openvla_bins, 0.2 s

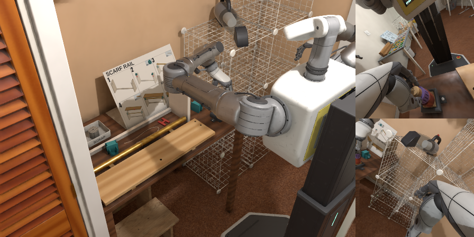R 645 -279 1711, 1 78 63, -63 -48 61, 104, tips 9 -10 133, 25 112 135, 7 113 135, -11 113 131. L 210 -103 1694, 0 78 63, -90 -28 34, 26, tips 15 -29 134, 25 -72 136, 7 -70 135, -11 -65 132. Base. Camera 1107, -1 -78 -63

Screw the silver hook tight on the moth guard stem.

127 128 128 128 128 128 255 128 128 128 128 128 128 128 128 128 128 128 128 128 128 127 127 63 77 94 128 131 128 128 125 128 128 122 128 128 122 128 128 128 128
